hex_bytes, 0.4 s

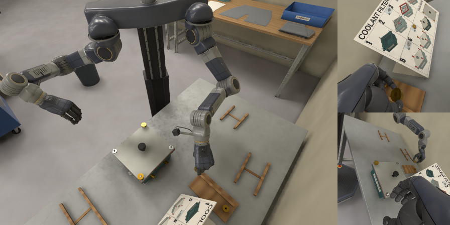R -469 595 498, -1 100 0, 100 1 -4, 40, tips 15 19 124, 21 74 126, 4 74 125, -13 75 122, -28 76 109. L 90 755 312, 0 100 -1, -6 1 100, 13, tips 15 -27 124, 16 -65 125, 6 -45 62, -10 -43 56, -22 -42 51. Base. Camera 916, -4 76 65, 100 5 0

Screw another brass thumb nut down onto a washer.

80080080080080080095E8008008008008008008008008008008008008008008009E6A9D74F8007FA8A4FFF800800800800800800800800800800800800800800800800800800
